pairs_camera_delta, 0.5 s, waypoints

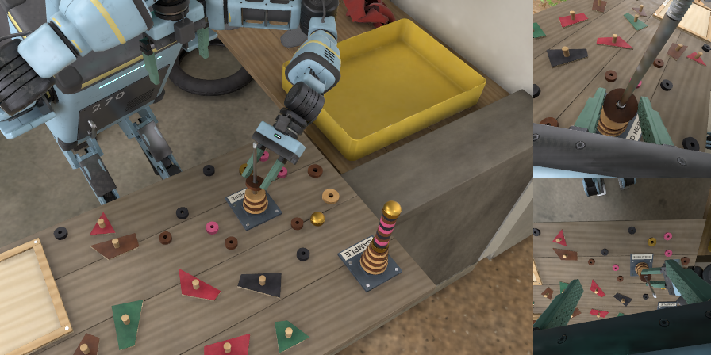R -173 -226 1025, -1 63 78, 74 -52 43, 110. L -24 3 1180, -53 85 1, -78 -49 38, 43. Base. Camera 1033, 1 -63 -78

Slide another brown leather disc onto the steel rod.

R: position x=+0 y=+0 z=+0 | L: position x=+0 y=+8 z=+8 rotation rx=+4.1 ry=+2.9 rz=-2.2 grip=-9 | base forward=+0 left=+0 turn_left=+0.0
